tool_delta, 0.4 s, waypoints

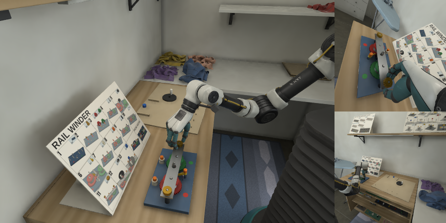R 50 564 647, -1 100 1, -74 0 -67, 34, tips 15 22 124, 24 71 126, 6 71 125, -10 40 66, -21 39 59. Base. Camera 642, 0 54 84, 100 0 0

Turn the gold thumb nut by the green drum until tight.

R498501500499501401493t500504500i500494500m500495500r500500500l500500500 B500500500
